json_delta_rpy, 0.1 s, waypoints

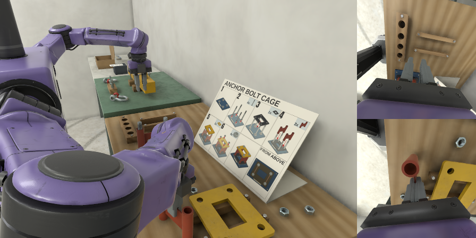R 333 -282 76, 0 0 -100, 97 23 0, 4. L 460 306 212, 0 0 -100, 100 -9 0, 20. Base. Camera 145 -677 538, 41 80 -43, 89 -46 -1

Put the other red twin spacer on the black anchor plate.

{"right": {"position": {"x": 22.5, "y": 62.8, "z": 96.3}, "rotation": {"roll": 0.1, "pitch": 0.1, "yaw": -33.0}, "grip": 0.00}, "left": {"position": {"x": -0.4, "y": 0.6, "z": 0.2}, "rotation": {"roll": 0.1, "pitch": -0.1, "yaw": 0.5}}}
